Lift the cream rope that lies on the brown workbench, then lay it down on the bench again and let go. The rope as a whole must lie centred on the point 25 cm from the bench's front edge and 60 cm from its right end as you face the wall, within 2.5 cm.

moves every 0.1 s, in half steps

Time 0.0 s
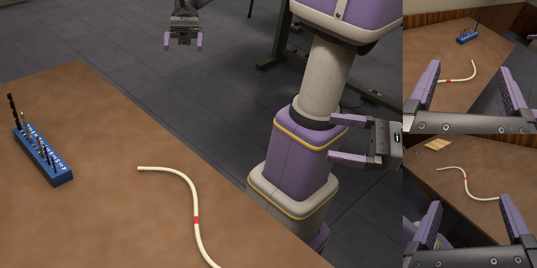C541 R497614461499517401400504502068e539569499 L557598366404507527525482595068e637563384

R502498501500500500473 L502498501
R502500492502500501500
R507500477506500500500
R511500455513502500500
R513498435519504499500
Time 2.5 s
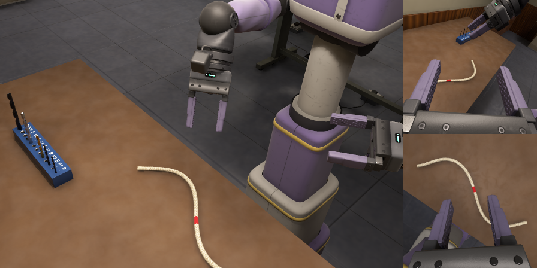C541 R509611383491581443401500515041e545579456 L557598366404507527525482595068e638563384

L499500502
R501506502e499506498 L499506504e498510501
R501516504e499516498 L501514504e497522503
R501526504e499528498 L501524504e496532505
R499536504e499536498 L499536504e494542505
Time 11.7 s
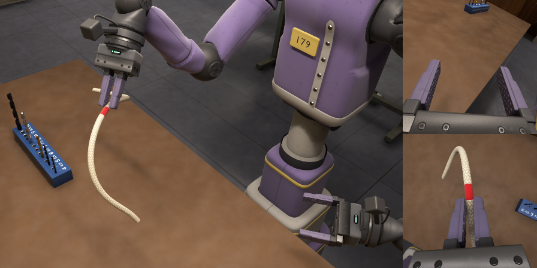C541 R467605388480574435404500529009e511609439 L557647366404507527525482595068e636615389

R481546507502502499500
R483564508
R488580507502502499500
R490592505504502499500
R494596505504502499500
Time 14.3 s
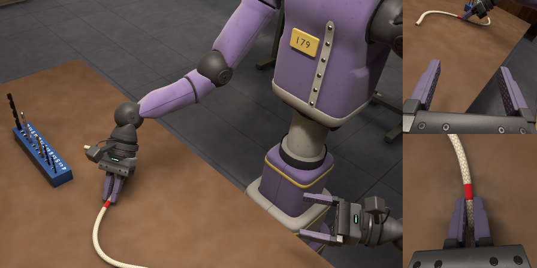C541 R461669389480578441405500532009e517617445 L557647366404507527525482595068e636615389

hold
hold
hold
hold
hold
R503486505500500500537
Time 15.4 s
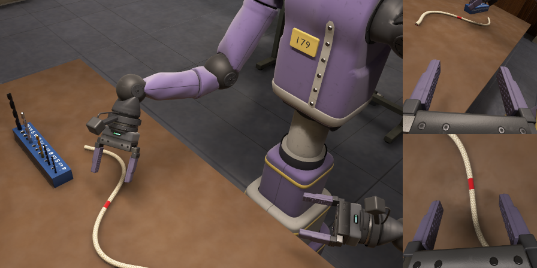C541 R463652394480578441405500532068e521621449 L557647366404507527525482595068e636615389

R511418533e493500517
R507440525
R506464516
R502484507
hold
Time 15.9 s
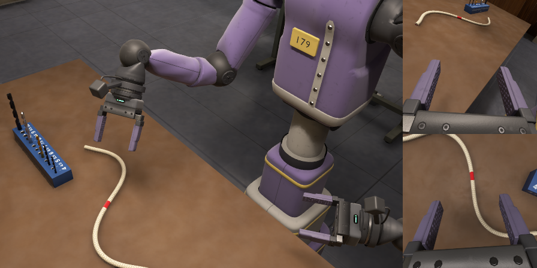C541 R465638399480578441405500532068e520621452 L557647366404507527525482595068e636615389

hold
hold
hold
hold
hold
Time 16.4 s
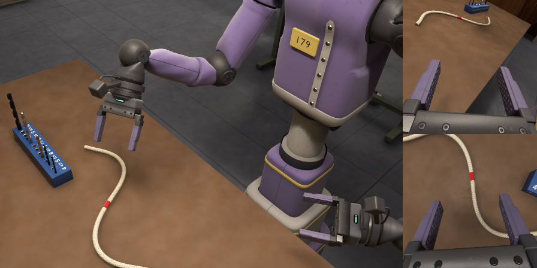C541 R465638399480578441405500532068e520621452 L557647366404507527525482595068e636615389

hold
hold
hold
hold
hold
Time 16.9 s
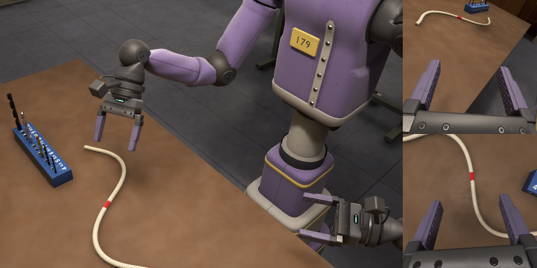C541 R465638399480578441405500532068e520621452 L557647366404507527525482595068e636615389

done
